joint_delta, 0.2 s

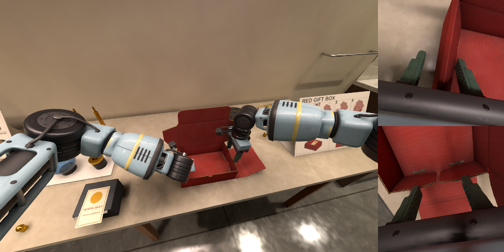R joints 114 36 -110 92 92 -71 -45, 526 -201 81, -1 1 -100, 99 17 0, 67. L joints 109 14 -117 107 47 -76 116, 482 43 38, 52 7 -85, 15 -99 1, 50. Torso joints 447. Base. Head 0 42. Camera 173 0 567, 74 0 -67, 0 -100 0

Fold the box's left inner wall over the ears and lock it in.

R489491493486509493490499 L501507499506497501500460 B500500500
